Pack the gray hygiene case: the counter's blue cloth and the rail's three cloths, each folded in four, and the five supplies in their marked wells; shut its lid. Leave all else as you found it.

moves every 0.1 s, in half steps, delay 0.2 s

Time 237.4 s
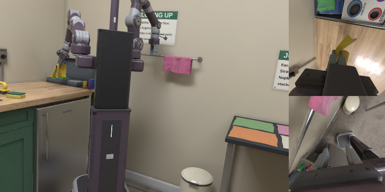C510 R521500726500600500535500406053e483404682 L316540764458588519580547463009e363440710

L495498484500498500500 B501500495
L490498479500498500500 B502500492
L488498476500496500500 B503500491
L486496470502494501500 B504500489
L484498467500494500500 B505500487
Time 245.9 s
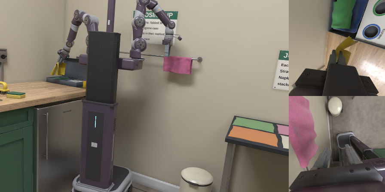C510 R547500710500600500473500404053e492403697 L302538795447582524574558466009e362433756

L467494568504500509500
L465496567506500510500
L464496569506500510500
L466498570505500507500
L466500570503502506500
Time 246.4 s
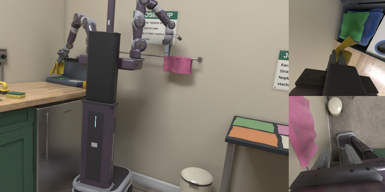C510 R547500710500600500473500404053e492403697 L293538812441576526570565469009e357440767

L463502571505502507500
L463506571504500509500
L462508568504500509500
L457510561505500507500
L454512555505502507500
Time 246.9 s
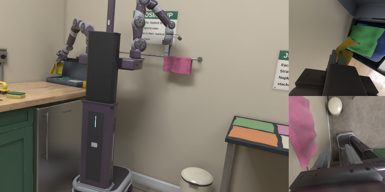C510 R547500710500600500473500404053e492403697 L284540830437572528566569470009e353451777

L450516548503502506500
L448518543503500506500
L455518531
L465514520503500504500
L479506510503502504500
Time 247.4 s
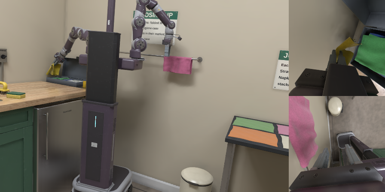C510 R546500710500600500473500404053e492403697 L272546842434570529563572471009e349468781

hold
hold
hold
hold
hold
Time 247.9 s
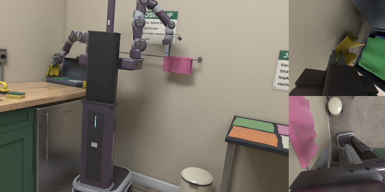C510 R547500710500600500473500404053e492403697 L269547843434568531562573472009e348472782

hold
L504494497
L504494497
hold
hold
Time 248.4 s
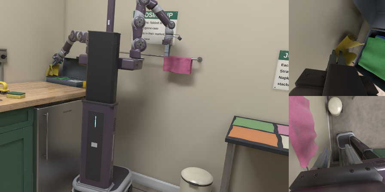C510 R547500710500600500473500404053e492403697 L269547843434568531562573472009e348472781

hold
hold
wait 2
L497498492
L493500483
L488506476
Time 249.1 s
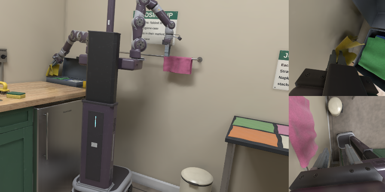C510 R547500710500600500473500404053e492403697 L269547843434568531562573472009e347472781

L484510474
L487514477
L493518483
L498524487
L498528490
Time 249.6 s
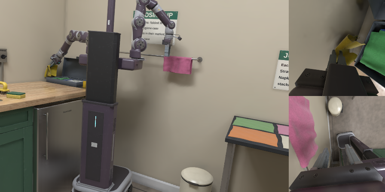C510 R546500710500600500473500404053e492403697 L266550838434568531562573472009e345473779

L499526493
L502520496
L502510496
hold
hold
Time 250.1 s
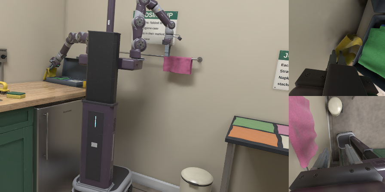C510 R547500710500600500473500404053e492403697 L265557837434568530562573472009e344478779

hold
hold
hold
L503498499
hold
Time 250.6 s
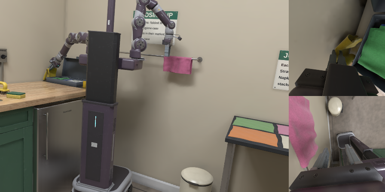C510 R547500710500600500473500404053e492403697 L265557836434568531562573472009e344478779

hold
hold
L508498497
L514498498
L521500502
L524502506
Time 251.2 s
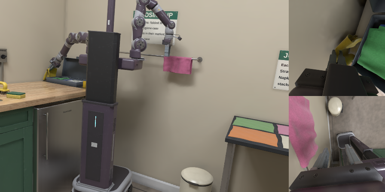C510 R547500710500600500473500404053e492403697 L266557837433568531562573472009e345477779

L526502511
L526502511
L524502510
L524504510
L525506508
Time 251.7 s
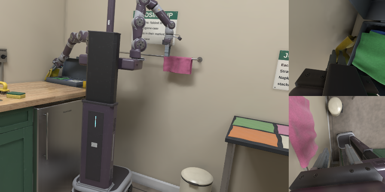C510 R547500710500600500473500404053e492403697 L272558840433568531562573472009e348477781

L526504507
L528506503
L526506502
L523506499
L517504498
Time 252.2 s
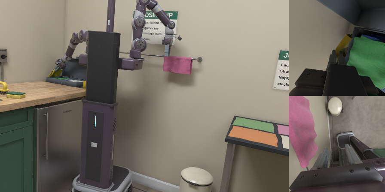C510 R547500710500600500473500404053e492403697 L278561842433568531562573472009e351477783

L510500498
hold
hold
hold
hold
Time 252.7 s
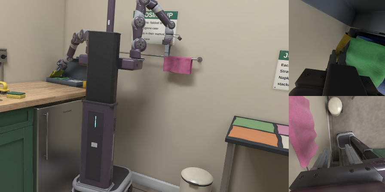C510 R547500710500600500473500404053e492403697 L280561842433568531562573472009e352476783

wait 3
L507500495
L513504493
Re500502500 L520508488e504492505
L525512486
L527514483
L527514483498498499500
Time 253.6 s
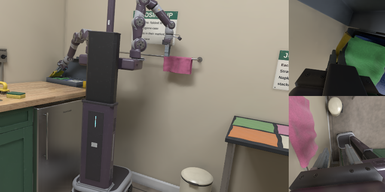C510 R547500710500600500473500404053e491403697 L283563840433568531562573472009e353475784

L527512483
L527512483
L525510482
L525510482
L525510482
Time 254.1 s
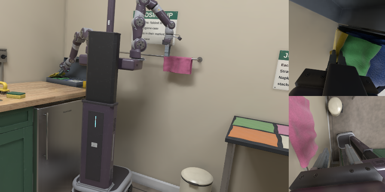C510 R547500710500600500473500404053e491403697 L290567837433568530562573472009e355475783

L525510482
L525512482
L527512483
L527512483
L528508485
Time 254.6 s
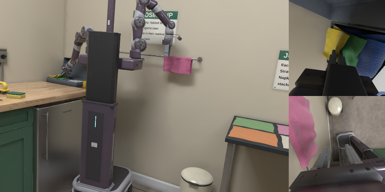C510 R547500710500600500473500404053e491403697 L296571832433568530562573472009e358474783

L529508483
L528506485
L523504487
L518500491
L510500494
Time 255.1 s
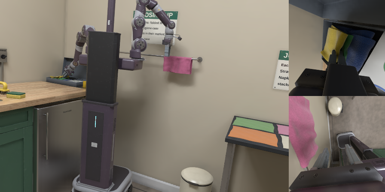C510 R547500710500600500473500404053e491403697 L303573829433568530562573472009e361474783

hold
hold
hold
hold
L503496499500500500510
L503494499500500500504
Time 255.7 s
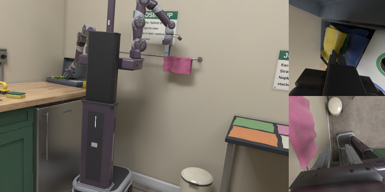C510 R547500710500600500473500404053e491403697 L305574828434568530562573472009e362474782

L501494498500500500507
L502492496
L502492496
hold
hold
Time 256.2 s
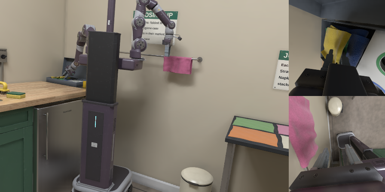C510 R547500710500600500473500404053e491403697 L305573828434569530562573472026e362473782

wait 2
L512496495
L524494488
L534490482499500497500
L539486482498500495504
L533482484497500492500
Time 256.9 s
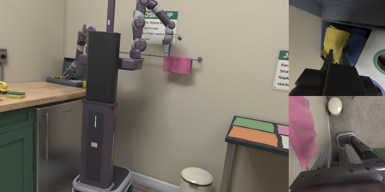C510 R547500710500600500473500404053e491403697 L308572827434569530562573472026e364470782

L524478488494500490505
L519470490492500485500
L515462492491500482505
L511454492490500479500
L509452496490500479504
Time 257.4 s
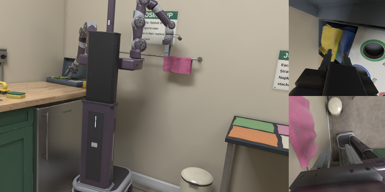C510 R547500710500600500473500404053e491403697 L315566824441576527569565469039e366459781

L506452497491500482500
L503454499492500485503
L500456500494500486500
L497458501496500487503
L493458501495500488500
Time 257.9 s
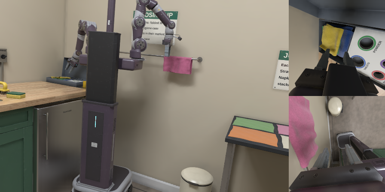C510 R547500710500600500473500404053e491403697 L317555823454586521578551464046e363445780

L490456502493500487504
L489456503493500487500
L490458506496500487500
L491466504497500489500
L494474503497500492500
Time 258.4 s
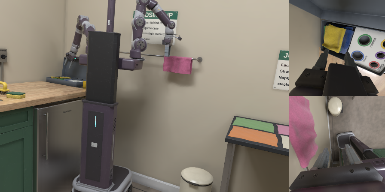C510 R547500710500600500473500404053e491403697 L314544824464592516584539462053e362439777

L497486501
hold
hold
L501498498
hold
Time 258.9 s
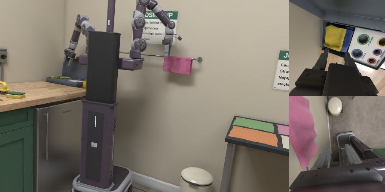C510 R547500710500600500473500404053e491403697 L313540824469594515585535461053e361438776

R501490498 L501488498
R501474498e496480498 L501474498e501480498
R502458496e498464499 L501456498e501462498
R502448496e498454499 L501444498e501452498
R502454496e498458499 L502452496498500499500e500456500
R501456498e500458500 L501454498e500458500
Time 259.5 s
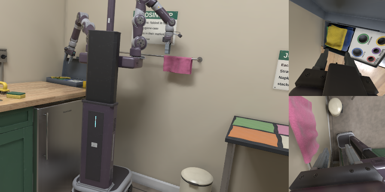C510 R547492710500600500473500404053e490397696 L313532825469594515586535461053e362431775

R501458498e502458501 L501458498e500458500
R503458499e502458501 L503458499e500458500
R503464499e504458500 L503462499e499460502
R503476499e508462502 L502472496e498468504
R502490496e506478501
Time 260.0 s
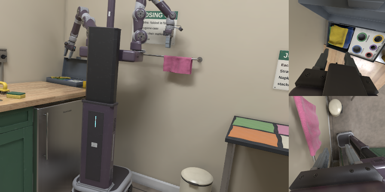C510 R547481710500600500473500404053e490386696 L313521825469594514586534461053e361420775

hold
hold
hold
hold
B500498500
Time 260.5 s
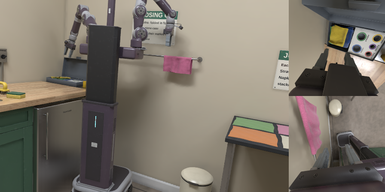C510 R547480710500600500473500404053e491384697 L313520824469594514586534461053e361418776

B498492500
L503496499 B496482500
B494470500
B492459499
B490450499
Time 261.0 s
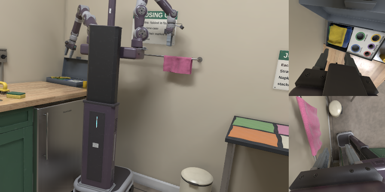C510 R551480707501600499473500404053e498384694 L318521822470594514586533461053e368418772

B488443499
B487437500
B486434499
B486433499
B486433499
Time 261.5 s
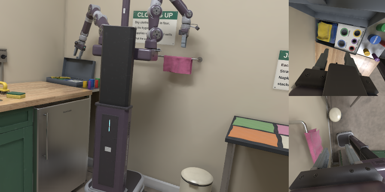C510 R580480692500600500472500404053e525384679 L347520808469594514586534461053e395418759

B487435500
R503500499 B488440500
B489447499
B491455499
B493464499
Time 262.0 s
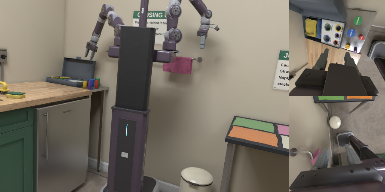C510 R611480676500600500472500404053e554384664 L377519792469594514585534461053e424418744

B495475500
B497486500
hold
hold
hold
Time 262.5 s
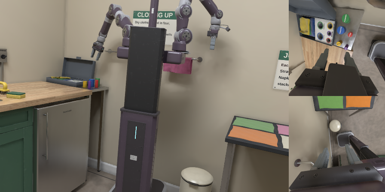C510 R621480671500600500472500404053e564384658 L388519787469594514585534461053e435418738

hold
hold
hold
hold
hold
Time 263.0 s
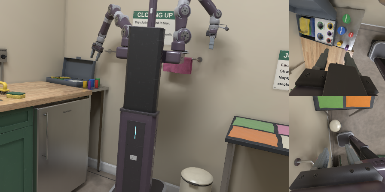C510 R620480671500600500472500404053e565384658 L387520787469594514585534460053e435418738

hold
R498500504 L516490490498506499500
R499500511 L539478482496512495500
R501500516500502500500 L565466471492518494500
R501500521 L580460463490524493500
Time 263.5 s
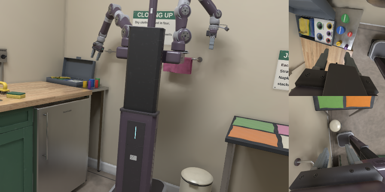C510 R619480673500600500472500404053e565384658 L390518786471595514584532457053e437415737

R499502524 L589456458491528491500
R495502527502502501500 L590458457489528490500
R492500528 L590460457488528489500
R492500528 L589462458488528489497
R492500528500502500500 L589464458488528489500
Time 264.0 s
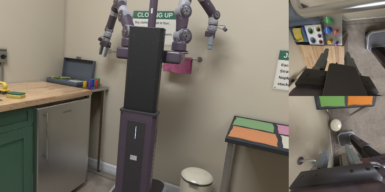C510 R618480679500600499470500404053e565384659 L412508776480597512573522436053e448402729

R492502528502502501497 L589466458488528489500
R492502528502502501500 L590468457489526490500
R490502528 L590468457489526490500
R490500528500502500500 L590470457489528490500
R488502528502504501500 L591472459491530491500
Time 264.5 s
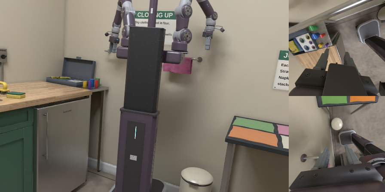C510 R616481687500600499469499405050e567384660 L435500766490599506557511419050e459392719

R487502529 L592474462492530494500
R486502531502504501500 L594474467496532495500
R486502531 L596474471496532495500
R486502531500504500500 L597474474496532495500
R483502532 L598476477496530495500
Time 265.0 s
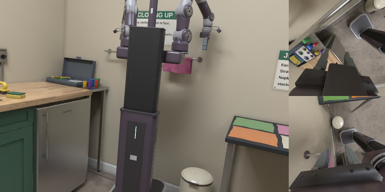C510 R613482695500600500466500406050e568384661 L459493757495600503533504406050e470387708

R481504533502502501500 L599478479498530495500
R481504533502504501500 L600480482498532495500
R481504533 L600482482497532494500
R479504532 L600486485496532495500
R480504530502502501500 L601490483496530495500
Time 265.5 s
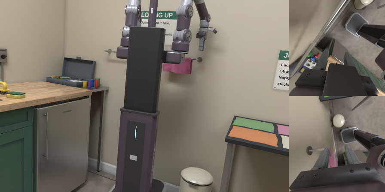C510 R608483704500600499463499407050e570384664 L484487753498600502506502400050e477385700

R478504529502504501500 L600494482497528496500
R478502529500504500500 L599498484498526495500
R475502530 L600500485499524497500
R475502530502502501500 L601500487499522497500
R474504529502502501500 L603498488499522497500
